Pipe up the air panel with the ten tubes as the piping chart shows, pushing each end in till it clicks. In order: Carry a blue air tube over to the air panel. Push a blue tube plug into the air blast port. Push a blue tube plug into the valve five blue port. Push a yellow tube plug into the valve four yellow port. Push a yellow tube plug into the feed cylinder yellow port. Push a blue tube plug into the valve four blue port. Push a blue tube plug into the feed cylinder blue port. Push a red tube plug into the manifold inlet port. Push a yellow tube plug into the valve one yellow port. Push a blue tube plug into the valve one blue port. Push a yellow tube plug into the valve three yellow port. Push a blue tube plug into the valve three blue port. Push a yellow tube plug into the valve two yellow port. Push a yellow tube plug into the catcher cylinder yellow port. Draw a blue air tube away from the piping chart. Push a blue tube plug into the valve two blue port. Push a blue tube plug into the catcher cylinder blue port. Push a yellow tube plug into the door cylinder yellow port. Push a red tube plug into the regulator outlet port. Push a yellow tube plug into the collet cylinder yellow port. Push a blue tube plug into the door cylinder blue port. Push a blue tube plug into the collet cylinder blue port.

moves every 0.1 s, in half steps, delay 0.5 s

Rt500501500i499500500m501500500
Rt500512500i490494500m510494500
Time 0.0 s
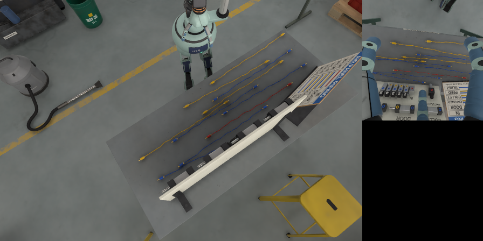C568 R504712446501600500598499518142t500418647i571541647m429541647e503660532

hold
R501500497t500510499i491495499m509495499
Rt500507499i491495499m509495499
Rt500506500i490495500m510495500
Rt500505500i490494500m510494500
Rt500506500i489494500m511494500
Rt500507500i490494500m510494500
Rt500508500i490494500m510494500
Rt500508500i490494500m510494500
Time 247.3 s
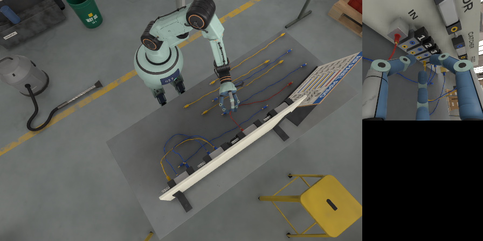C568 R542768368510526404415452479029t500478647i519511646m481511647e505673437

R475518536512538498500
R475526532511538496500
R478534529511538496500
R481538524511536494500
R481544519511536494500
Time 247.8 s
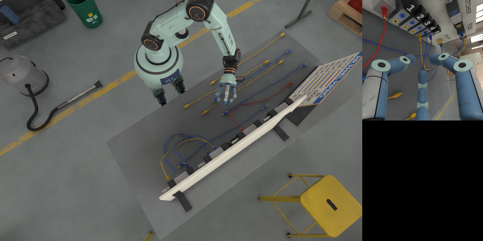C568 R534766379478537410411454503029t500478647i519511646m481511647e505669445

R483550517511536494500
R486556514510536492500
R486560509507536491500
R487562505507534491500
R487562500508530493500
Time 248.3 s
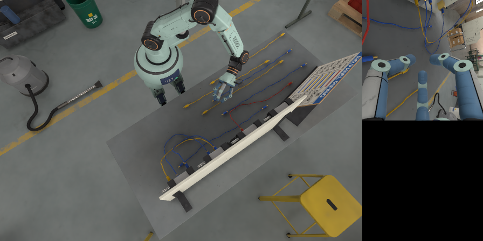C568 R528775388452547426415456528029t500478647i519511646m481511647e509674446

R488556496504520494500
R488546496503512497500
R493524498
hold
R500500500
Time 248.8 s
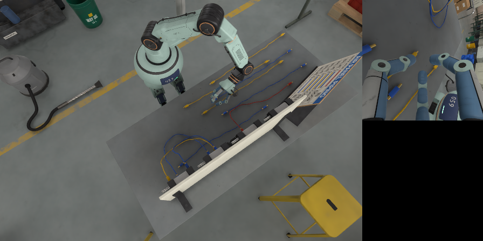C568 R523791391435556449424459551029t500478647i519511646m481511647e515685439

hold
R499500498
R488504491
R475508483
R467516478
R464524475
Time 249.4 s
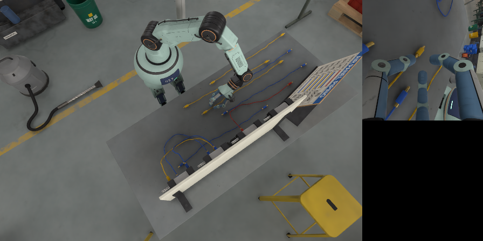C568 R522799391432558456428459556029t500478647i519511646m481511647e518691435

R467534480
R476538485
R488534491
R494526496t500506500i496498501m506497500
R496520501t500509501i491495500m509493500
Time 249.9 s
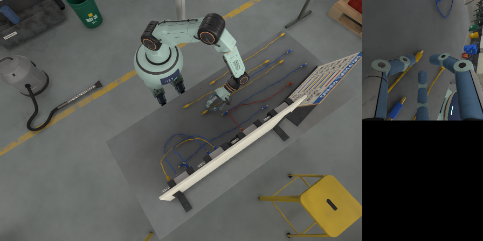C568 R516801387432558456428459556029t500478647i519511646m481511647e517691433

R496518501i490494500
R497514499t500495502i497498498m499495499
R496514499t500496500i497498496m502492496
Rt500498499i495497495m505489494
Rm505490495
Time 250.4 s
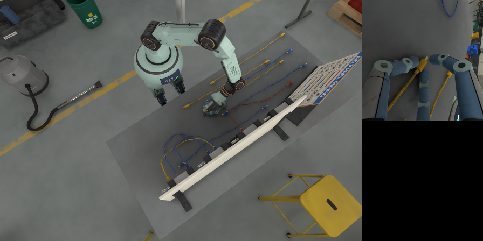C568 R512809384432558455428459556019t500487644i518510647m487512646e517696429

R498508501t500501501i495497498m506489495
hold
R498506501
hold
hold
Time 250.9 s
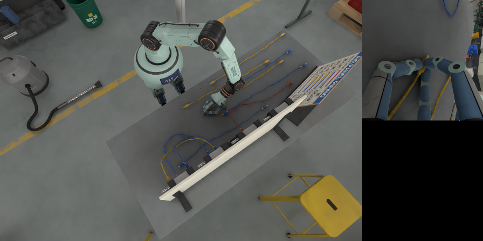C568 R512809384432558455428459556007t500491642i509505643m491513645e517697428

R498504501
R498500501
R498496501
R498488501t500502499i498499499m507491496
R500480500
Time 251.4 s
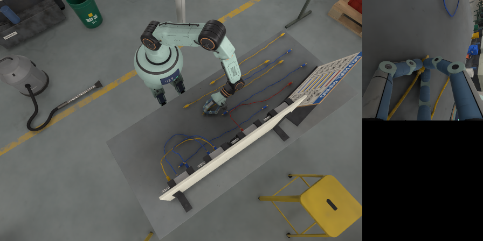C568 R512809384432558455428459556007t500491643i509505643m490512645e517697428

R503466501t500503498i504502502m503495498
R505456502i505502502m502495498
R506452504i501501500
R506456504t500501500i502502501m499496500
R503472503
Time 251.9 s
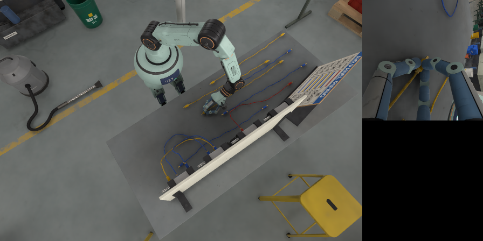C568 R512807384432558455428459556006t500488645i506503642m491510645e517695429

hold
Rt500502499i500500501m502497499
hold
R497500497
R478496486500498500500
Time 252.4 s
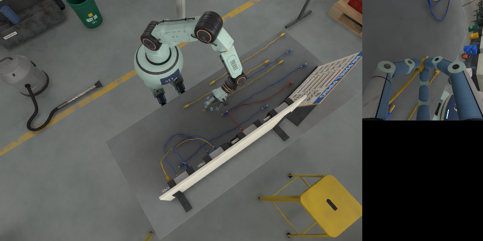C568 R513796385433559455428459556010t500487645i510505643m489510646e513687431

R457492475498496501500
R439490464498496501500
R428492458499496503500
R421494456
R418498459t500503499i499499499m504498498
